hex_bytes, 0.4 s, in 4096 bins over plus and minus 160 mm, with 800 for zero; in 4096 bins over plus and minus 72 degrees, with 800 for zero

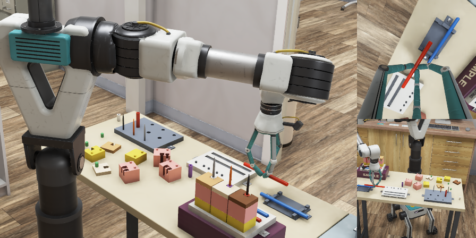R 279 842 1431, 1 100 0, -71 0 -70, 8, tips 0 -14 199, 7 6 198, -7 6 198. Base. Camera 902, 1 42 91, 100 -3 0

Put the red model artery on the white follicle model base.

2E37C98087FC7FB7F9FFF8008008008018017FF7FA8087FF800800800
